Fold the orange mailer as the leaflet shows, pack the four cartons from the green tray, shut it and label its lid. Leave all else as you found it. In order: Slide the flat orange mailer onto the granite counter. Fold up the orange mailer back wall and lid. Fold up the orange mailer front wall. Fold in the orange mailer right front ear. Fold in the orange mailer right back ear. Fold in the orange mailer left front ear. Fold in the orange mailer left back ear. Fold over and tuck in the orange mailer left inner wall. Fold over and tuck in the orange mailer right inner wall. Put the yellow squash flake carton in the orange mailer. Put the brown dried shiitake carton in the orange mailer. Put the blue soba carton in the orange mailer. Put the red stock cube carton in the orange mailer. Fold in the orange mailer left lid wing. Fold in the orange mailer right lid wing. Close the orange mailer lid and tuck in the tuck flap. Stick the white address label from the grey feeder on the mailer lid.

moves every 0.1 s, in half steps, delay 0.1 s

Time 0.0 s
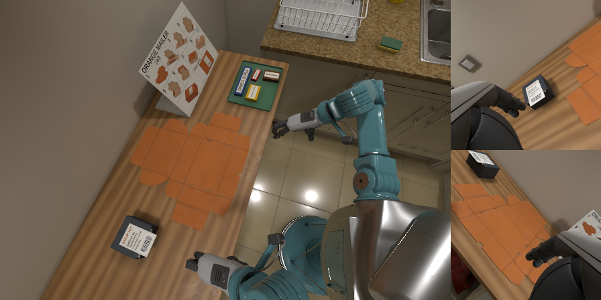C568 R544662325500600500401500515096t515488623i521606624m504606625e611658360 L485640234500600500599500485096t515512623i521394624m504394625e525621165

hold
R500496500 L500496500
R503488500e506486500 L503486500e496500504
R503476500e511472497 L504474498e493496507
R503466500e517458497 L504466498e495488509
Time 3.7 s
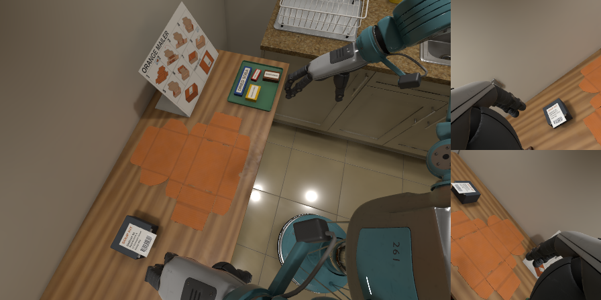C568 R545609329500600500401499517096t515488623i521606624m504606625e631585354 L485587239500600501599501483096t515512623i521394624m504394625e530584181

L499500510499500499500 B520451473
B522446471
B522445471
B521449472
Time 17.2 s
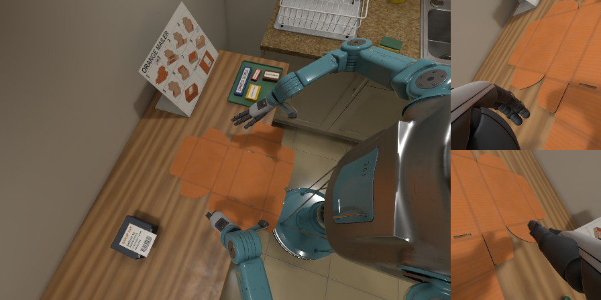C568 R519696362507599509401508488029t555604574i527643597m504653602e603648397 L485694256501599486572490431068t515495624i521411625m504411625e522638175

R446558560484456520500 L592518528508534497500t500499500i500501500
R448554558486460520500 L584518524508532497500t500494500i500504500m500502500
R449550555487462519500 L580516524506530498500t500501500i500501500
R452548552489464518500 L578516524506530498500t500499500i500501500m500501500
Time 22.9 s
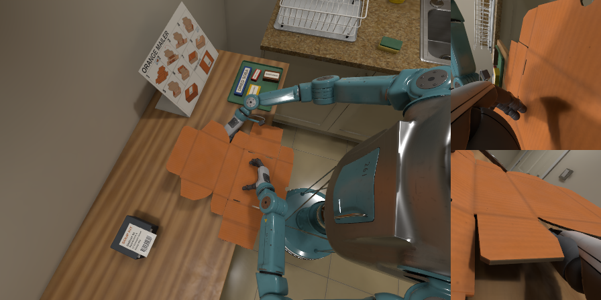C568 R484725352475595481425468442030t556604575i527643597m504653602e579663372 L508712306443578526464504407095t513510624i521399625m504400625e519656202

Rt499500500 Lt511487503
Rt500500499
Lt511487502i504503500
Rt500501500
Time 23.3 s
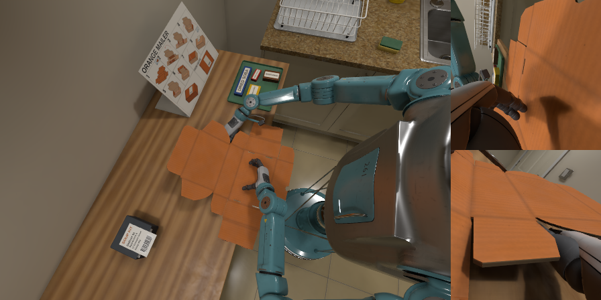C568 R484725352475595481425469442030t555604574i527643597m504653602e578663372 L508712306443578525465505407095t514509624i522398625m504400625e520656202

Li504504501
R497496499500496500500 Lt511486502
R497482492499484503500t501500500 Li503505502
R497466486497472505500 Lt511485503
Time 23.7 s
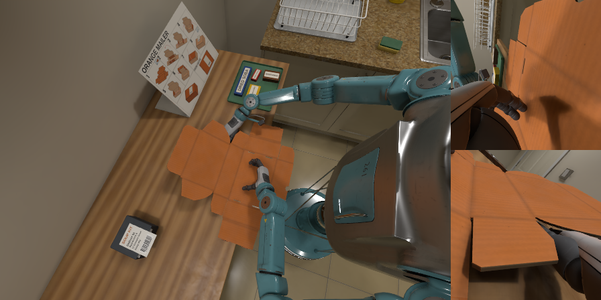C568 R484725351476595480425469441029t555604574i527643597m504653602e578663372 L508712306442578525465504407095t515509624i522398625m504400625e519656202

R503458484499464503500 Li503506501
R508456487501462497500t501499500 Lt511485503i503506501
R515458487505464496500 Lt511484503
R519460487509464495500t501500500
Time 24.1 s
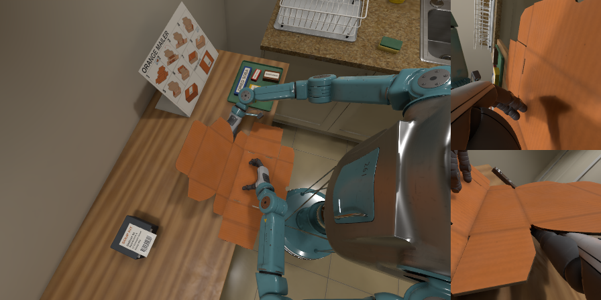C568 R485717348479594474442467426029t555604575i527643597m504653602e573659371 L508712306442578525465504407094t515508624i522398625m504400625e519656202

R525464487513464494500t501500500 Li502507502
R528466489516468497500
R535472490519478506500t503500499 Lt512484502
R539478491521488518500 Li502508502
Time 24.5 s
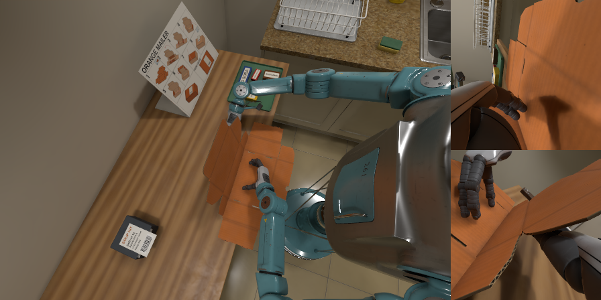C568 R490709345488597478461475411029t553604576i527643597m504653602e571654373 L508712306442578525465504407094t515508624i522398625m504400625e519656202

R541490490519496525500e572508558
R541500490513500527500t504499498
R539508491509502527500t504499499 Li502508502
R535510492508504525500t504499499
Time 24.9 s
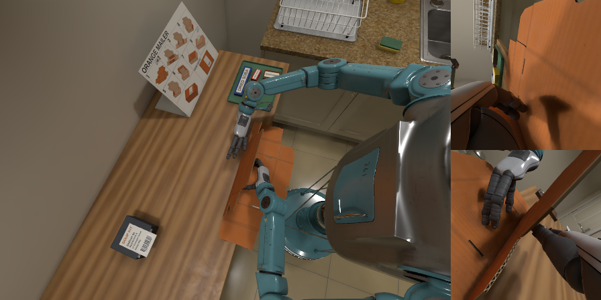C568 R498706344474596491468483407028t553605574i527643597m504653602e584655384 L508712306442578525464504407093t515507624i521399625m504400625e519656203

R521508495503502516500 Li502509502
R502504499499500503500t504498500
R473498507494496483500t505498500
R452496514490494470500t506498500
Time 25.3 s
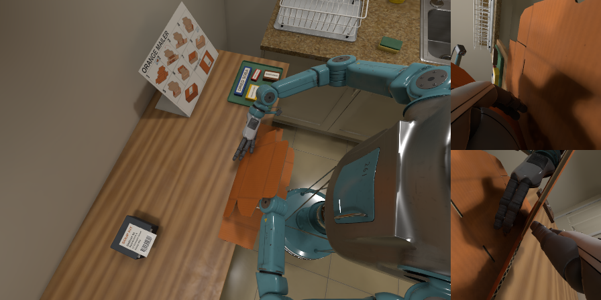C568 R502707343464593494468482407028t554605574i527643597m504653602e592656387 L508712306442578525464504407092t515507624i521399625m504400625e519656203

R444504517482498466500 Li502509502
R448518515475508470500t503498501 Lt513486503
R453532516475520483500t504498501
R459540522478532492500
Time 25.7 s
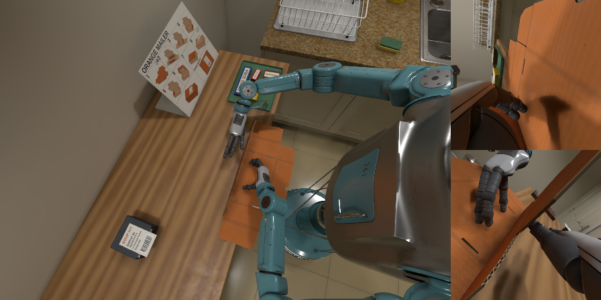C568 R493708345485597482464478409030t559603574i527643597m504653602e575654377 L508712306442578525464504407092t515506624i521399625m504400625e519656203

R479538537485542499500t502499500
R503528552492546503500t499500500 Lt513487502
R536508575499542503500t497501500e592516566
R562490589502534499500t498501500 L499518496t513488502
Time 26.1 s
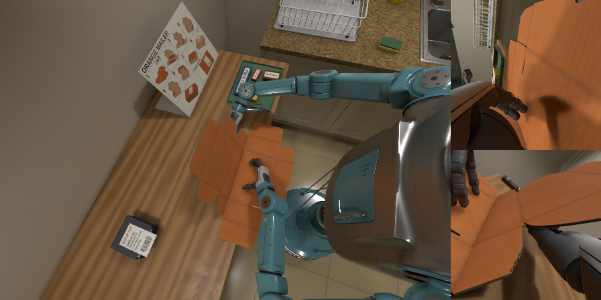C568 R489714351481595475441469425031t560602574i527643597m504653602e577658375 L508712306442578525464504407091t515506625i521399625m504400625e519656203

R576482593503530497500t497501500 L499500496497498491500
R579484585503530497500t498501500 L499484496494498481500t513489501i502509501
R587486564503526497500t498501500 L499482496487498462500t511492501
R592490536501522497500 L501488497482498447500t505498500i499495499e450406538
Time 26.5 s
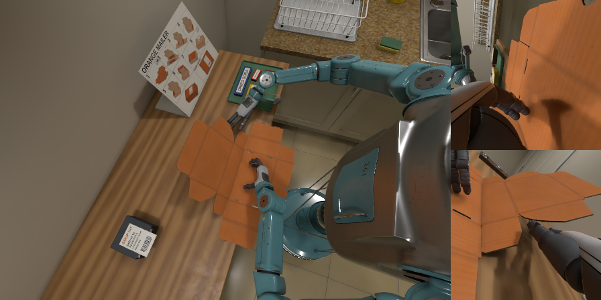C568 R503712370477596482425471441030t556603574i527643597m504653602e599656390 L508711305447581523465503406081t522499626i523407627m504400625e517652203

R591496507500516500500 L499492498480498446500t497504500i498492499
R587502488500512500500e584456529 L496494499479496450500t490509499i498493499e472434543
R590504474500510500500 L496498499481496451500t490509498e493486530
R599506462500508500500 L500504500484498453500t493506498
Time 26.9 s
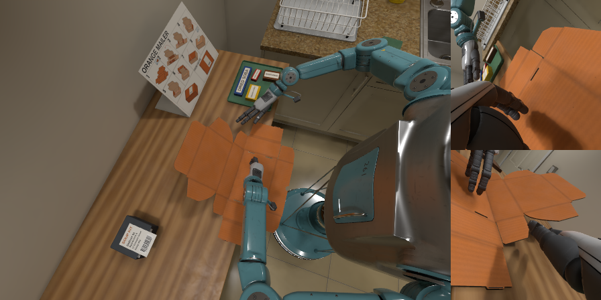C568 R522710373476596486417472451030t556604575i527643597m504653602e619648398 L509709305478597510467502405086t522501626i521401626m504400625e509635212

R605510448498504501500 L502514499487500462500
R602514438496498501500 L503528501
R591516431497494503500 L502532499498500494500
R576516430497492503500
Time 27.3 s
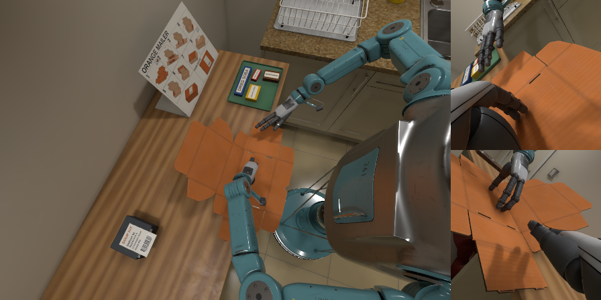C568 R543712364474596486416471454030t556604575i527643597m504653602e633637402 L510712304503600501469502405092t515507624i521400626m504400625e510640216

R564516432497490503500e534510489 L503520495
R564518428497488503500e545528478 Lt500498501m500498501
R576522418497486503500e556534471 Lm500497501
R582524411497486505500e560536465
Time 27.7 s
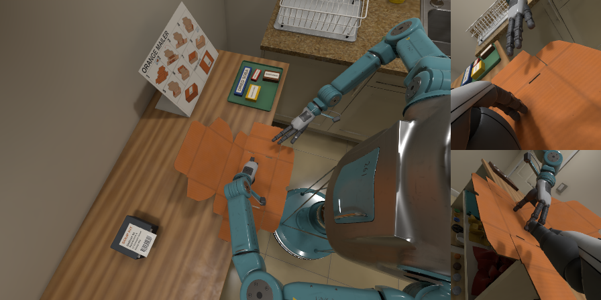C568 R558715349473594482420467449030t556604575i527643597m504653602e641637400 L510712305503600502469503405092t515508624i521400626m504402625e510640216

R582524411497486505500 Lm500496501
R570520426497488503500 Lt500497500
R552514447497490503500 Lm500496501
R528508470 Lm500495501
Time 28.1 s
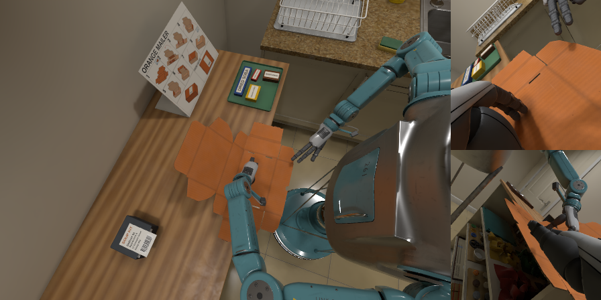C568 R574720331471593478427463443030t556604575i527643597m504653602e652644392 L510712305503600502469503405092t515508624i521400626m504401625e510640216

R511504488
Lt499497501
hold
Lt499496501m499495501
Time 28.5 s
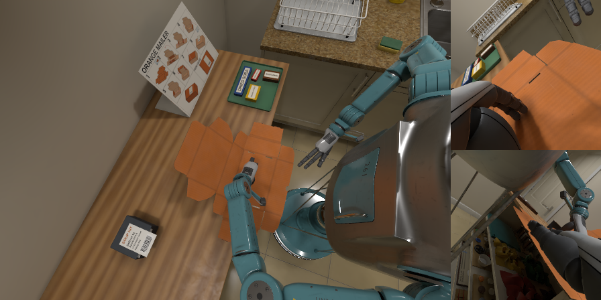C568 R578721327471593476429462441030t556604575i527643597m504653602e655645391 L510712305503600502469503405092t515508624i521400626m504401625e510640216

hold
Lm499494501
R496502501
hold
hold
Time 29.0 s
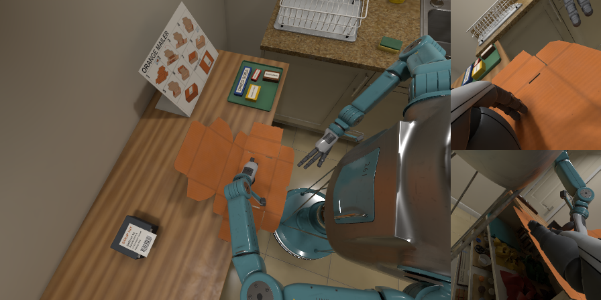C568 R578721327471593476429462441030t556604575i527643597m504653602e654645391 L510712305503600502469503405092t515507624i521400626m504400626e510640216

R499502503 Lm499494500
hold
Lm499493500
R496510495498498501500
R489540480497494503500
R478566467495492504500 Lt500496501
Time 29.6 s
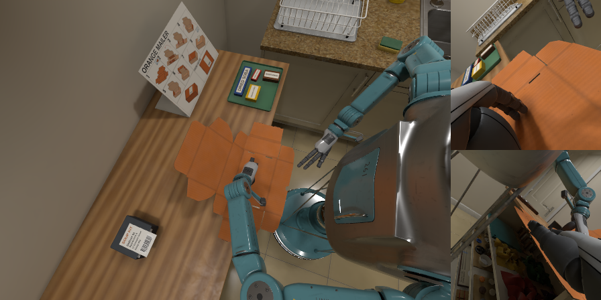C568 R578723326471592475429461441030t556604575i527643597m504653602e653646391 L510712304503600502469503405092t515507624i521400626m504399625e510640216

R470572462495490504500
R464560463497492503500 Lm500495500
R453536467499494503500 Lm500496500
R444512470
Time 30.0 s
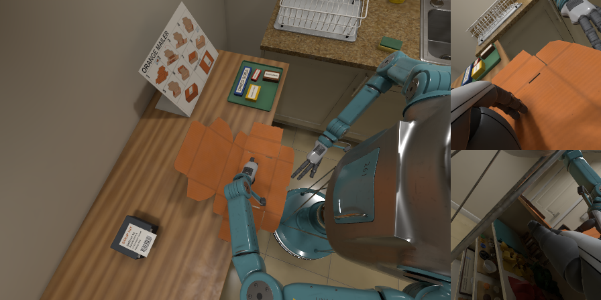C568 R571736318469591471434458438030t556604575i527643597m504653602e642658389 L510712305503600502469503405093t515507624i521400626m504398625e510640216

R441496476
R452482482501500497500
R473460490503500495500 Lt499495501m500497500
R491440497506500494500
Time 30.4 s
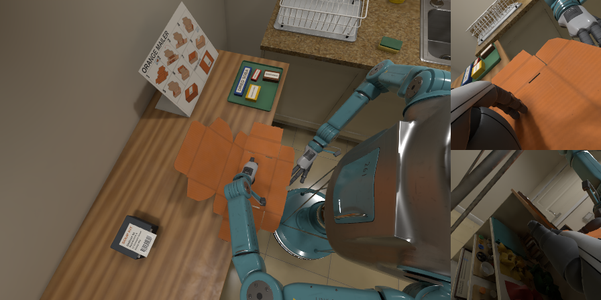C568 R561734313470591471434459437029t556604575i527643597m505653603e635665386 L510712305503600502469502405093t515507624i521400626m504398625e510640216

R495430504509500490500m500500499
R488426508514500485500m500500499e515494499 Lm500498501
R477422514518500479500e490502501
R468422517523500475500m499504495e458510506
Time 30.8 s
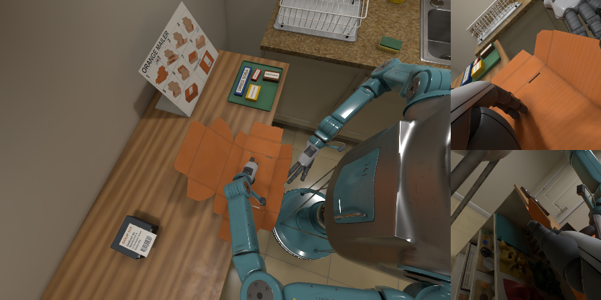C568 R560720314479596479431471434028t556604575i527643597m505650606e639663386 L510712305503600501469502405093t515507624i521400626m504398625e510640216

R455430522525502475500
R445440525523500475500 Lm500499501
R439458525520498478500
R435476526518496483500m495507493
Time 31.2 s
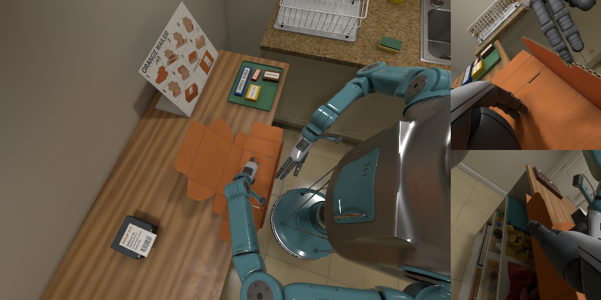C568 R552707319497600497429496430027t556604575i527643597m509648606e626666386 L510712305503600502469502405093t515507624i521400626m504398625e510640216

R439492525513496487500m495507493
R449502519509496490500m494506493 Lm501500501
R470506512m493505494
R497506503500504500500m492503496
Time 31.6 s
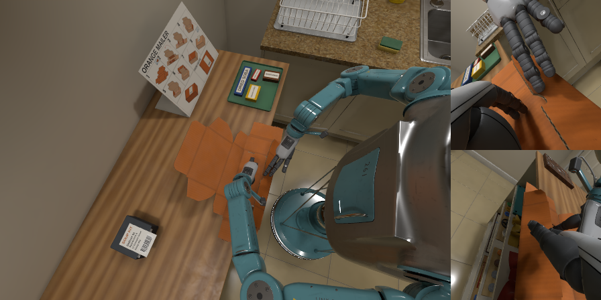C568 R542705323505600506433508426030t556604575i527643597m508655599e610667384 L510712305503600502469503405093t515507624i521400626m504398625e510640216

R532502489492510507500m492502497 L503520497t499494502
R560506478485512513500m492500499 Lm500501501
R568524475479510520500m494500499
R563544479476506523500m496497504 L503514497
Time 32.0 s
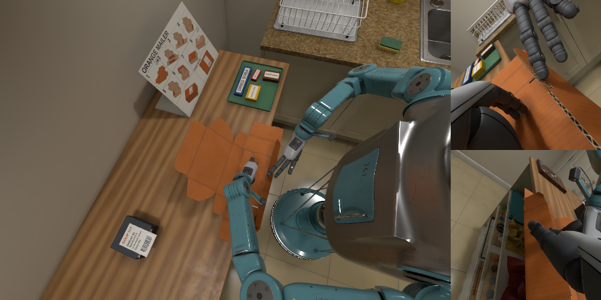C568 R550706320498600499429498430032t556604575i527643597m502659594e617667385 L510712305503600502469503405093t515507625i521400626m504399625e510640216

R552560487475502525500m498496507 L503500497t499496501i500501500
R546558506480498523500m499493510 L499488484498500501500t500494501i500504501m500503500
R542530543495494516500m499493510 L491488442502500512500t501490502i500508502m500506500
R538496574506492511500m499496506 L486500414504500520500t500487502i500510502m500507500
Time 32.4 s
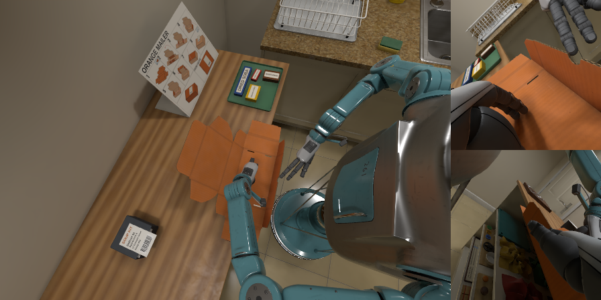C568 R560715318480597483432474432032t556604575i527644597m502657597e637661388 L509710302502600501469502405085t515501626i521403626m504400625e510639215

R535474592511490507500m500496505 L490516440504500513500t500507498i500496499m500499500
R534468590512490504500m502497504 L497526480i500492498
R526474576512492504500m503499501 L500520500t500513497
R519482555509494503500 Lt500510498
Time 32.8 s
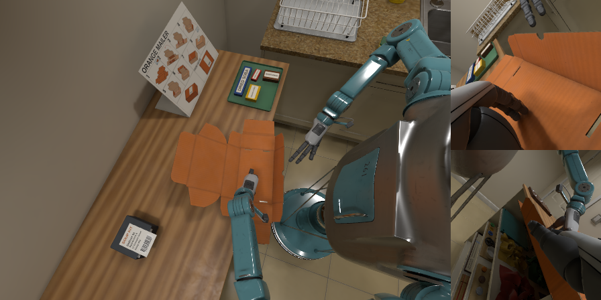C568 R567710336476596489438476425029t556604575i527644597m502653603e640637400 L508712293494600504469502405085t515501625i521401626m504401625e511638203

R514484542507494502500 Lt500509498
R513484540507494502500 Lt501509498m500499500
R510488535 Lt501510497m500498500
R504494518503498501500
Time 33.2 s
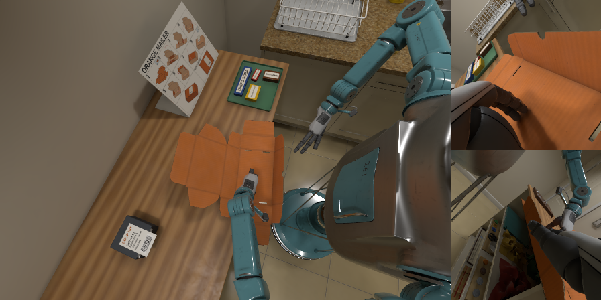C568 R571706346474596493442479422030t556604575i527644597m504654602e640622403 L507712293493600503469501405090t514506625i521400625m504401625e510638204

R500500506
R499500503500500500500 Lt501503499m500498501
Lt501502500
Lt501500500
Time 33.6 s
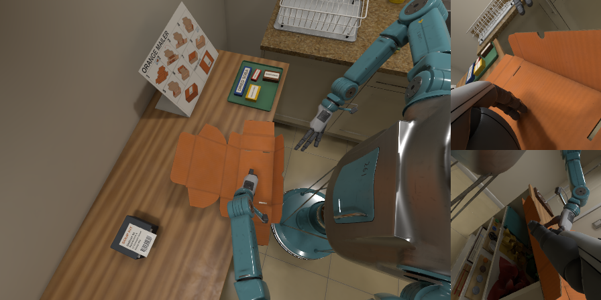C568 R571706347474596494442479421030t556604575i527644597m504654602e640619403 L507712293494600505469503405096t515512623i521399625m504400625e511638203

Lt501499501
Rt501500500i500499500 Lt501498501
Rt514488507i499494507m500496504 Lt501497501
Rt522461524i497482517m500485513 Lt501496501m501498501
Rt508432541i496474521m500470520
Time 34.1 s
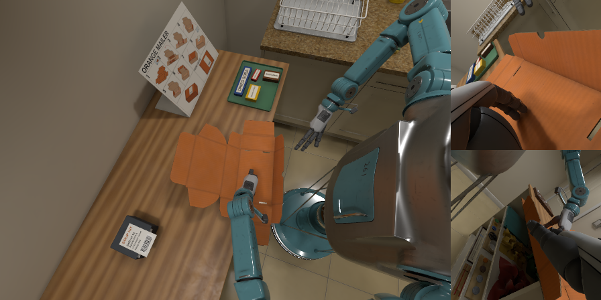C568 R571706347474596493442479421031t560601576i526642599m504653603e640619403 L507712292494600505469503405096t515511623i521400625m504400625e511638203

Rt470413542i496475517m500467517 Lt501495501
Rt441420526i497479511m500470510 Lt501495501
Rt449450508m500482503 Lt501494501
Rt472475498m500491501
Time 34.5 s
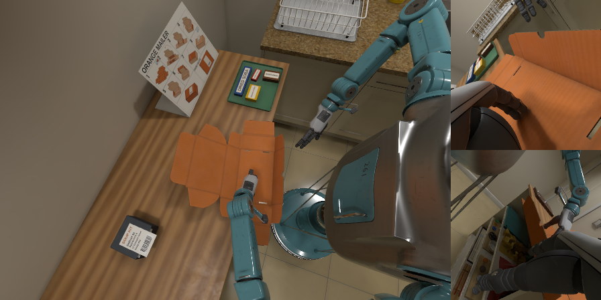C568 R571706347474596493442479421087t545512626i522612622m504615624e640619403 L507712292494600505469503405096t515510623i521400625m504399625e511638203

Rt490491497 Lt501493502m500499500
hold
Lt501492502
Lt501492502
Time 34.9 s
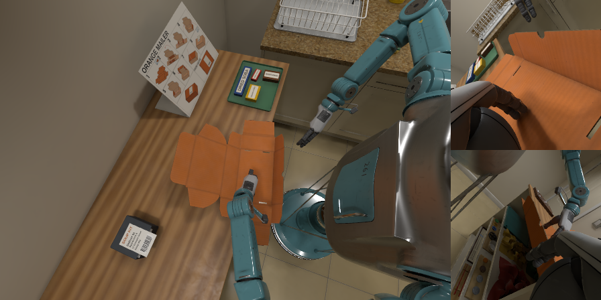C568 R571706347474596493442479421096t516488623i521606624m504606625e640619403 L507712292494600504469502405095t515510624i521400625m504399625e511638203

Lt501491502
hold
Lt501491502m499500501
Lt501490502
Lm499501501
hold
Lt501490502m500501501
hold
hold
Lt501490502m500501501
Lm500502501
hold
Lt502490502
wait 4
Lm500503500
hold
hold
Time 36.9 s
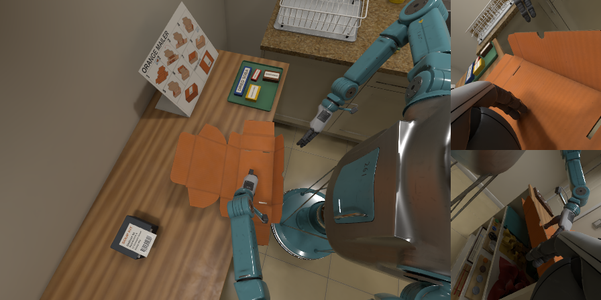C568 R571706347474596493442479421096t516488623i521606624m504606625e640619403 L507712292494600504469502405093t515507624i521400625m504399625e511638203

Lm500503501
Lt501490502
hold
hold
hold
hold
hold
hold
Lm500504501
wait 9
Lm500504501
hold
hold
hold
hold
hold
hold
Lm500505500
hold
hold
Lm500504501
hold
hold
hold
hold
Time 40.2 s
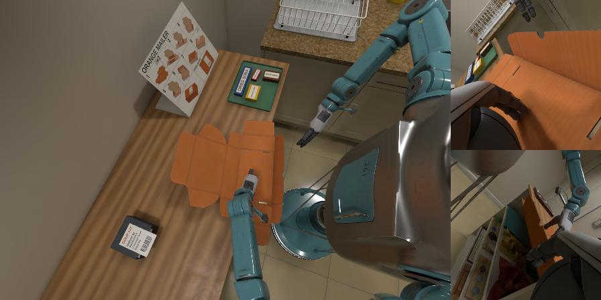C568 R571706347474596493442479421096t516488623i521606624m504606625e640619403 L507712292493600504469502405092t515507624i521400625m504400625e511638203

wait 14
Lm500503501
hold
Lt502491502
hold
hold
hold
hold
Lt501492501
hold
hold
hold
hold
hold
hold
R495496510502498499500t500501501i500498501m500498500 Lm501503501
